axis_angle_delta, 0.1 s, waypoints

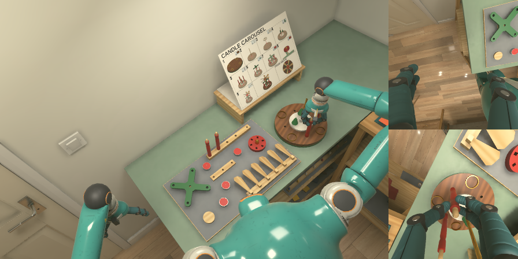R 420 -439 143, 2 2 -100, 63 77 3, 8, tips 0 -13 145, 12 12 146, -12 12 146. L 270 418 314, 1 1 -100, 0 -100 -1, 126, tips 0 75 145, 12 -74 147, -12 -74 147. Base. Camera -161 193 1286, 56 -11 -82, -38 -92 -14

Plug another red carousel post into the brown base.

right position: 0.0 0.0 -0.2; rotation: -0.69 0.72 -0.07 0.4; gripper: 1.5; thumb: 0.0 -0.4 0.0; index: 0.0 0.4 0.0; middle: 0.0 0.3 0.0
left position: 0.0 0.0 0.0; rotation: -0.73 0.68 -0.02 0.6
base: 0.0 0.0 0.0
